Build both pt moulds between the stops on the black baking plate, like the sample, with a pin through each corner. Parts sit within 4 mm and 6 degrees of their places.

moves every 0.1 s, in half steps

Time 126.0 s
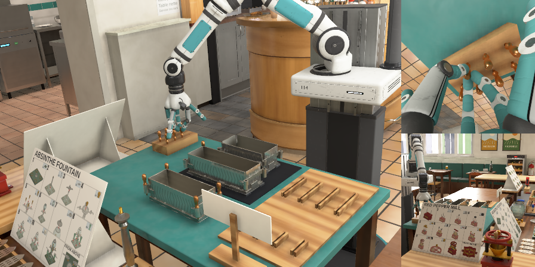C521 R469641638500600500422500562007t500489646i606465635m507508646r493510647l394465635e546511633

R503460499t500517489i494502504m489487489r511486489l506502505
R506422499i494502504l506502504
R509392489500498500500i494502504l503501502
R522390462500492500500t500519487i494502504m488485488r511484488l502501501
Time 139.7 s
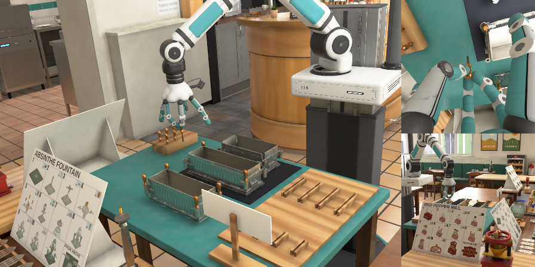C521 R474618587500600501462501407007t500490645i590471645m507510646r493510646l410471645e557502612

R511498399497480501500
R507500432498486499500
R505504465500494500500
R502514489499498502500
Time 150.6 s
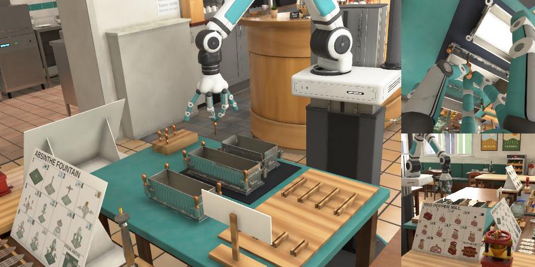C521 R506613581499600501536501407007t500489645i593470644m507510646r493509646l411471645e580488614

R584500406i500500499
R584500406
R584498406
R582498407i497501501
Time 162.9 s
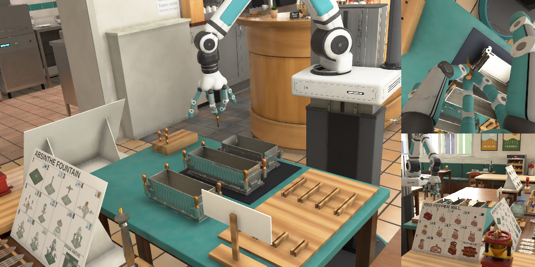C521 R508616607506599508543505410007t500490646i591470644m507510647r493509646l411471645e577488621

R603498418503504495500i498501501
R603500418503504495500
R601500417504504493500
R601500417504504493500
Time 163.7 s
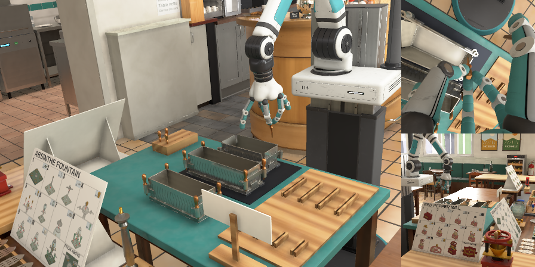C521 R549617574512598514538509408007t500490646i590471645m507510647r493509646l411471645e595483612

R533524473
R511530490
R501524498t500523484i499500500m487480484r512484487
R499512502t500518489i498500500m490484489r510488491l501500500
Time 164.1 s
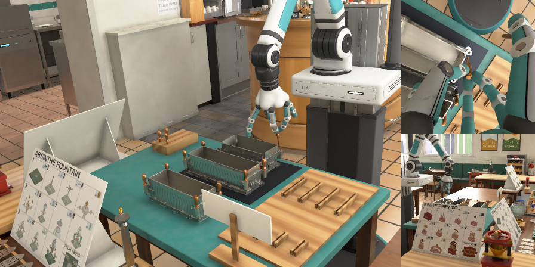C521 R554623570513598514537508408007t500490646i589471645m507510647r493509646l411471645e593484608

Ri499500500
Rt500518488m490484488
Ri501500500l499500500
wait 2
R498500503
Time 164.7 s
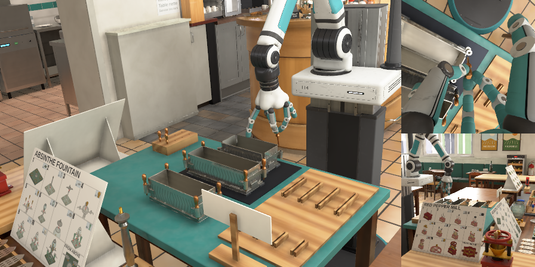C521 R553623570513598514537508408007t500489646i589471645m507510647r493510646l411471645e593484608

hold
R500498504
hold
hold
hold
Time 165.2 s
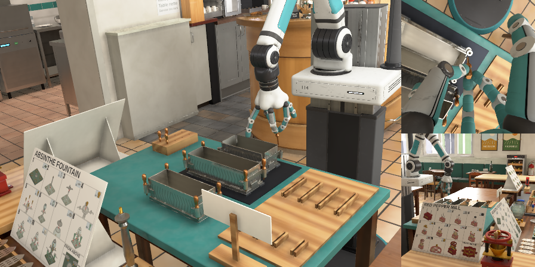C521 R553623570513598514537508408007t500489646i589471645m507510647r493510646l411471645e593484608

R503504502
R505508503
R505508503
R505508503499500502500
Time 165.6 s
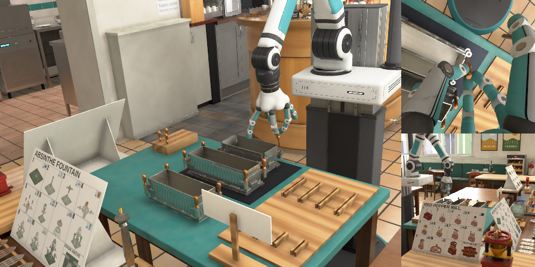C521 R554625570513598514537508408007t500489646i589471645m507510647r493510646l411471645e592485607

R505508503
R504508505
R502508504
R501510503
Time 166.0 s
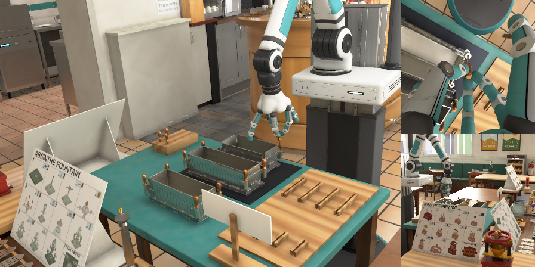C521 R555627571513598514537508408007t500489646i589471645m507510647r493510646l411471645e592485606

R501510503
R501510506
R500508507
R497508508
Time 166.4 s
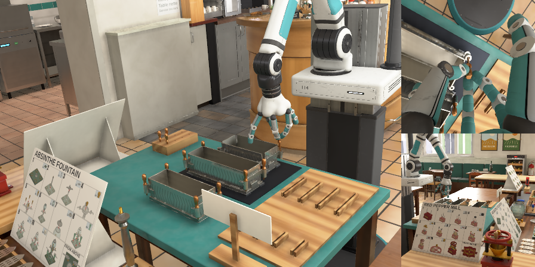C521 R555630571513598514537508408007t500489646i589471645m507510647r493510646l411471645e590486605

R499508506
R500508504
R501510506499500502500
R501510506
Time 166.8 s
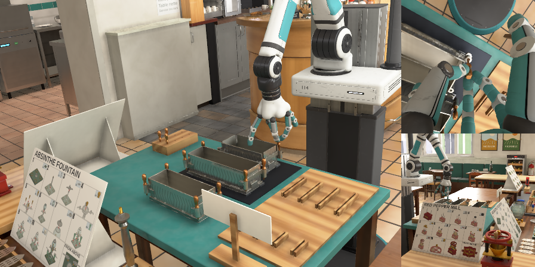C521 R555632572512598513537508407007t500489646i589471645m507510647r493509646l411471645e589486604

R504508505495500504500
R505508508491500506500
R506508509490500508500
R506508509492500509500
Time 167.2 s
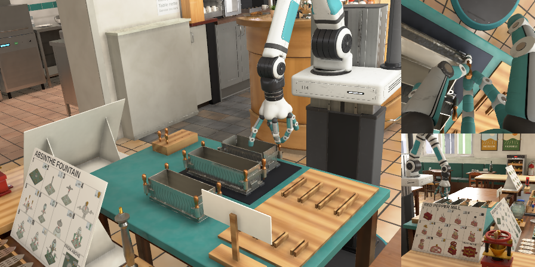C521 R556634573507599508537505407007t500489646i589471645m507510647r493510646l411471645e590486605

R505506508492500509500
R503506507491500506500
R503508507494500506500
R502510504495500504500
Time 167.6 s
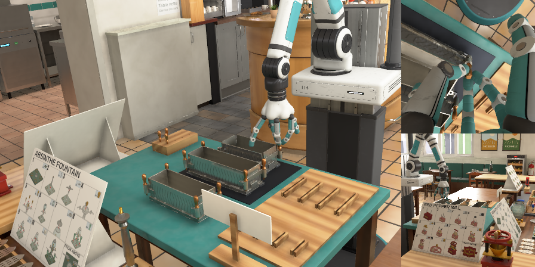C521 R556636574502600503537502407007t500489646i589471645m507510647r493510646l411471645e591485607

R502510504495500504500
R500508504495500504500
hold
R501500503
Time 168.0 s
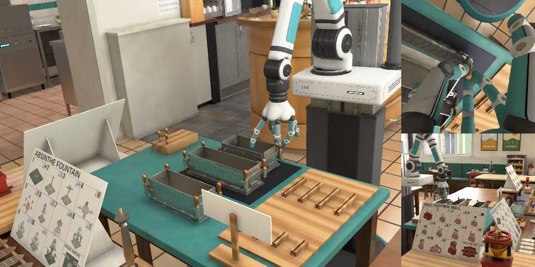C521 R556638574500600500537500407007t500489646i589471645m507510647r493510646l411471645e591485607

hold
hold
R501498503t500512493m493488492r506492494
R501496503t500503499m498497499r501498499
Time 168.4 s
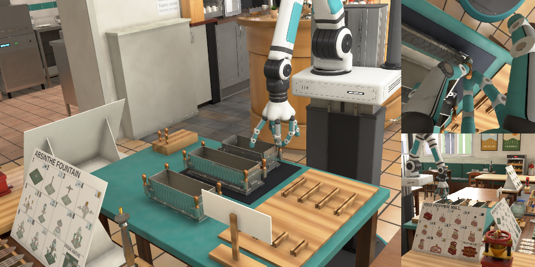C521 R557638574500600500537500407008t500489646i589471645m508510647r493510646l411471645e591485607

Rt500499500m500501500r500501500
Rr500501500
Rt500500499m500500499
Rt500500499m501500499r500501499
Rt500497499m502503499r498503499
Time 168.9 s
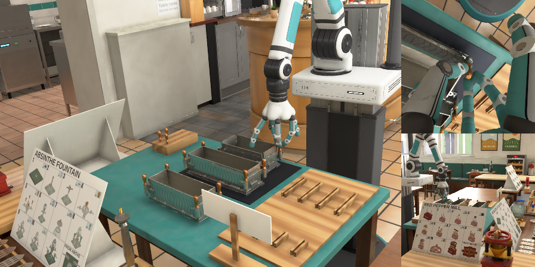C521 R557637574500600500537500407012t500487647i589471645m508512647r492511646l411471645e591485607

Rt500496499m503504499r497504499
Rm502503500r498503500
Rt500498501i512496494r499501501l488496494
Rt500499501i513496492l487496492
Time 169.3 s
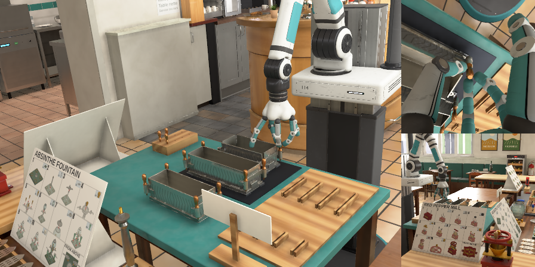C521 R557637574500600500537500407019t500483646i589471645m511515646r490514645l410471645e591485607

R499496502t500497501i513496492m501501500r499501501l487496492
R499484502i510497492l493498495
R499468502t500498500i511496491l493498494
R493456507500502500500i509497493r499501500l491497492
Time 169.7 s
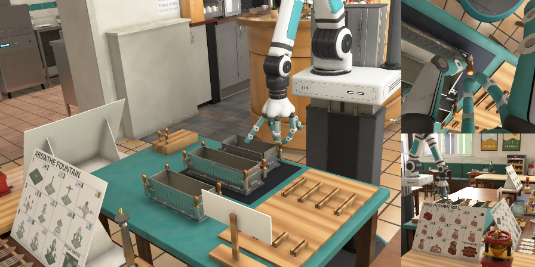C521 R556634574500600500537500407023t500480647i607465634m512516646r489515647l395466636e594484610

R477454514500504500500l492497493
R445470527500510500500
R417490542500516500500
R397500551500520500500
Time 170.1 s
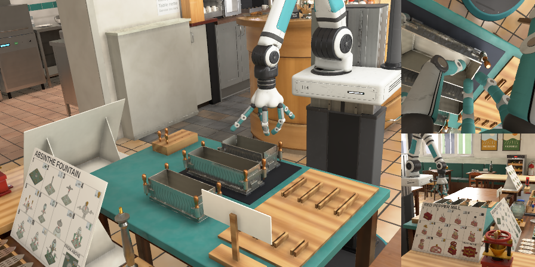C521 R545627580500600500530500405024t500480647i613463629m512516646r489516647l387463629e594483615

R388500555500520500500
R387500557502520501500
R387502557502522501500
R387504557502522501500
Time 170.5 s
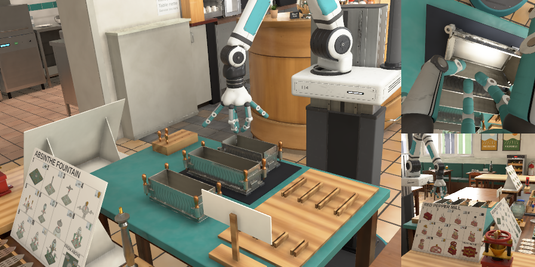C521 R520628592501600499514499401024t500480647i613463629m512516646r489516647l387463629e581487616

R387506557502520501500
R387508557501520503500
R387508557501522503500
R387506557502522501500
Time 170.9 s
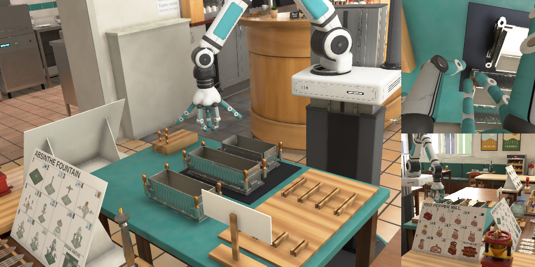C521 R495629604501600499498499400024t500480647i613463629m512516646r489516647l387463629e565495619

R390506556502520501500
R390506556501520503500
R391506554501520503500
R397504551501520503500
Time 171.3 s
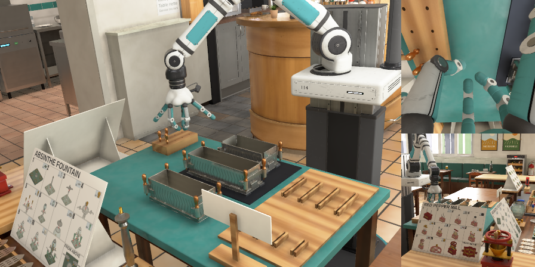C521 R473631615501600500484500401024t500480647i613463629m512516646r489516647l387463629e550507623

R410502545501518503500
R442498530501512503500
R472498515502506501500
R491496506
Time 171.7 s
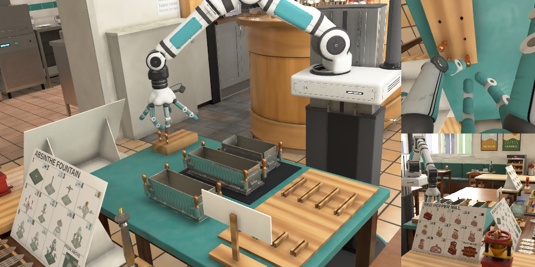C521 R455631624501600500473500404024t500480647i613463629m512516646r488516647l387463629e542516626

hold
R503498499499500502500
hold
hold
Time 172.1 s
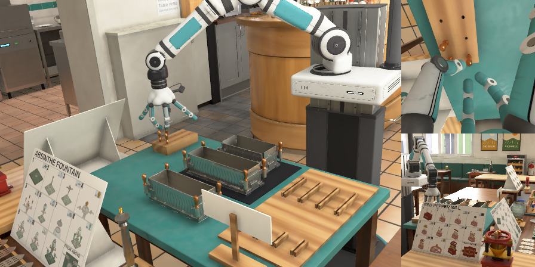C521 R455631624500600500472500404024t500480647i613463629m512516646r488516647l387463629e542516626

hold
hold
R506496499
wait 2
R503500499
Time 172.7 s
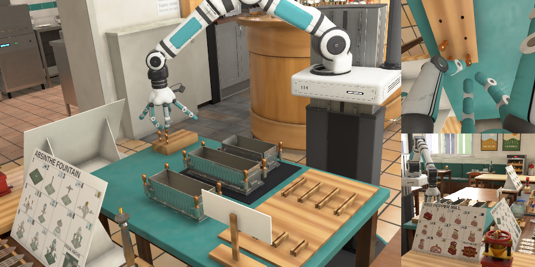C521 R455631624500600500472500404024t500480647i613463629m512516646r488516647l387463629e543516626

R503512499
R504524498
R503528499
R502526501t500502500m499499500r501499500
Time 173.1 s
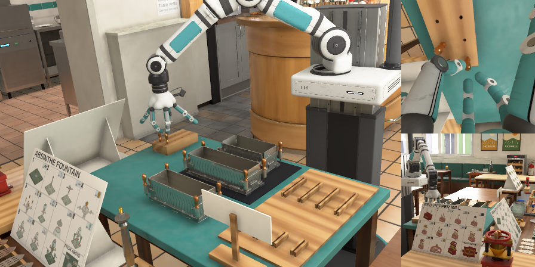C521 R455636623500600500472500404024t500480647i613463629m512516646r488516647l387463629e541518626

R502524501t500505500m497496500r503496500
R503518499t500505500
R503510499t500505500m497496500r503496500
R504506500t500505500m497496500r503496500
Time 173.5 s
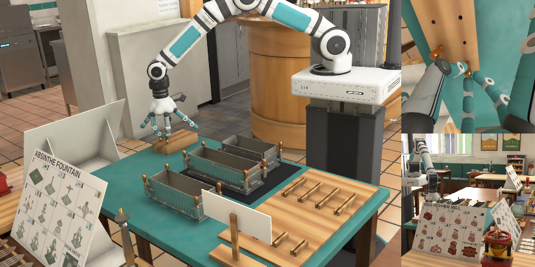C521 R455641623500600500472500404014t500485647i613463629m509512647r491512647l387463629e539520626

Rt500505500m497496500r503496500
Rt500502500m496496500r503495500
Rt500506496m496495496r503495496
Rt500516489i497501503m491488490r509488490l503501503
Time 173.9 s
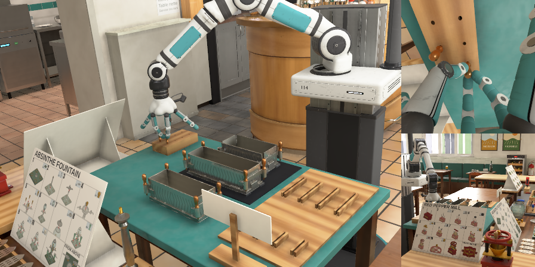C521 R456641623500600500472500404009t500487648i613463629m508510648r492510648l387463629e539520626

R502498501t500526481i494502505m487482484r514482484l506502505
R502486501t500526480i494502505m486481483r514481483l507503506
R503470499t500525481i494502505m486481484r514482484l506502505
R503440499i494502505l506502505
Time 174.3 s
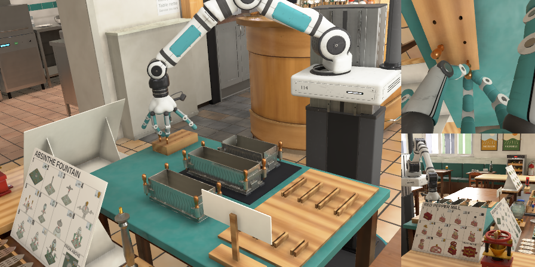C521 R456638623500600500472500404007t500489646i606465635m507510646r493509646l394466635e540519626

R507416497i494502505l506502505
R525424490499500502500i494502504l506502504
R547448477498500503500l503501502
R575472459494500506500
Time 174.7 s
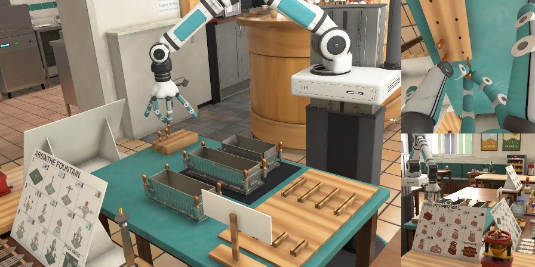C521 R461624621498600499472499404007t500489646i599468640m507510646r493509646l401468640e549508625

R597490447491500506500t500524482i495502503l503501502
R609496443491500506500
R611498442491500506500i494502503
R611498442491500506500
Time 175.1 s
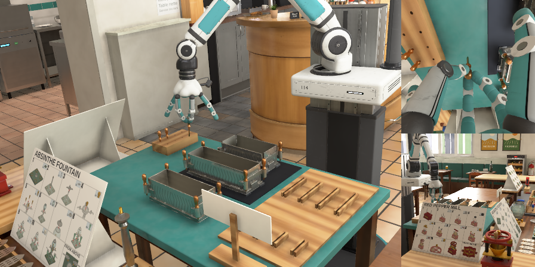C521 R483623608493599493473491404007t500489646i594469643m507510646r493509646l403469642e565494622

R609498443491500506500
R604498447491500506500i497501502
R592498454491498506500
R562498468
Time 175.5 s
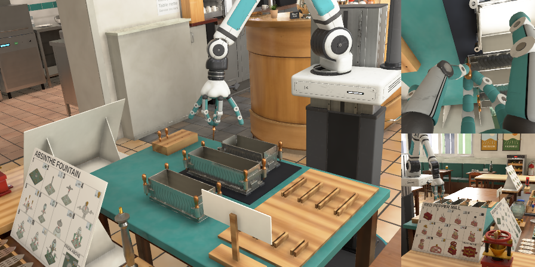C521 R505623596487598487474484405007t500489646i591471645m507510646r493509646l404469642e581486620

R532500482497500501500
R511500493i500500499
hold
R501498503
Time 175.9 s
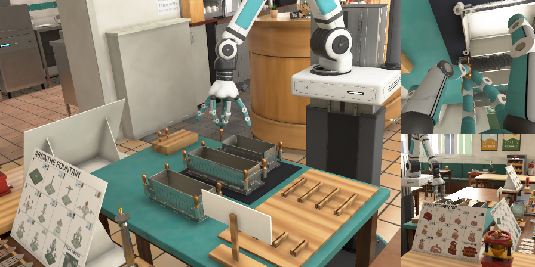C521 R510623593486598486474483405007t500489646i589471645m507510646r493509646l404469642e583485620

Ri499500500
hold
hold
R499498502
hold
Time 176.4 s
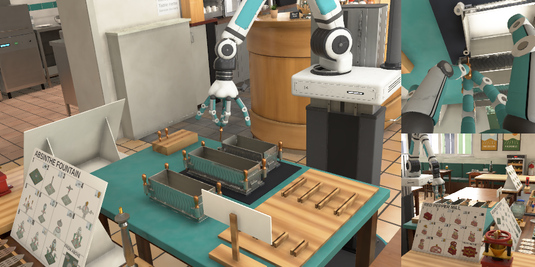C521 R509623593486598486474483405007t500489646i589471645m507510646r493509646l404469642e583485620

R499500502
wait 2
R502498501
R502500501
R499506502
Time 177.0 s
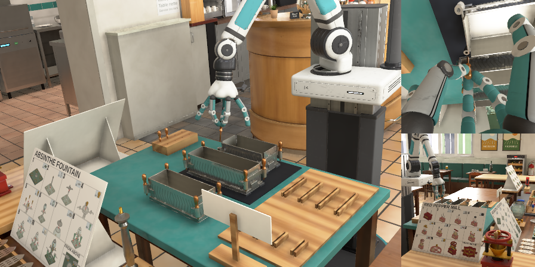C521 R509623593486598486474483405007t500489646i589471645m507510646r493509646l404469642e583485620

R497508501m487480483
R497508501
R497510501
R498510503499500502500
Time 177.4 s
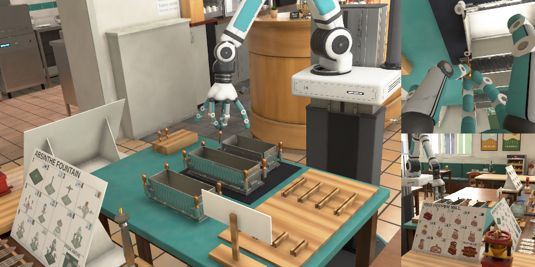C521 R508625593487598486474483405007t500489646i589471645m507509646r493509646l404469642e581486620

R498508503
R499508502
R500510500
R501510498
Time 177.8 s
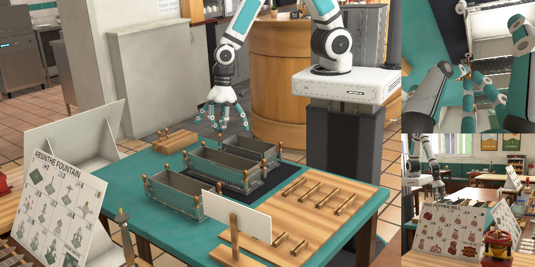C521 R508627593486598486474482405007t500489646i589471645m507509646r493509646l404469642e579487619

R501508498
R501508498
R502508497
R504508498
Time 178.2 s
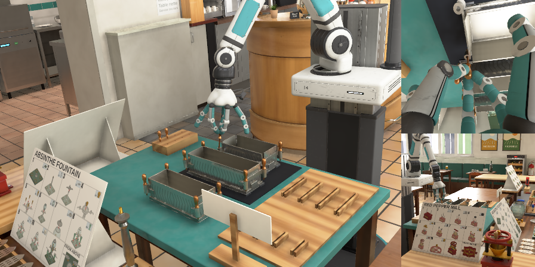C521 R508630593486598486474482405007t500489646i589471645m507509646r493509646l404469642e577488618

R502508497
R499510497
R498510499501500498500
R498508499503500495500
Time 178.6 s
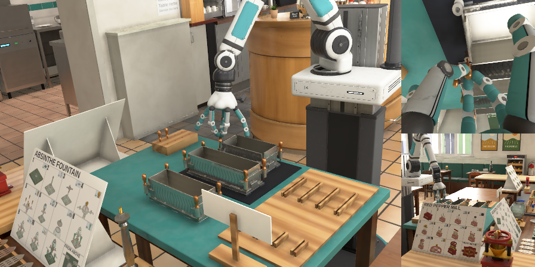C521 R508632592487598486474483405007t500489646i589471645m507509646r493509646l404469642e575489617

R498508496506500494500
R496508495507500493500
R496508495508500491500
R493506496510500492500
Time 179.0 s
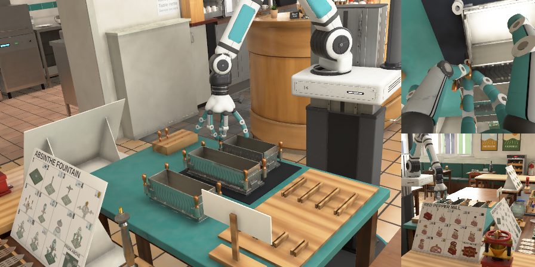C521 R507634591492599491473490404007t500489646i589471645m507509646r493509646l404469642e571492615

R495508497510500492500
R498508499506500494500
R500508500505500496500
R500508500505500496500
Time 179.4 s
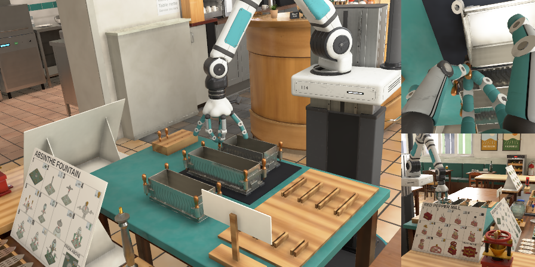C521 R506637590498600497472497404007t500489646i589471645m507509646r493509646l404469642e568494613

R500508500505500496500
R502506501
hold
hold
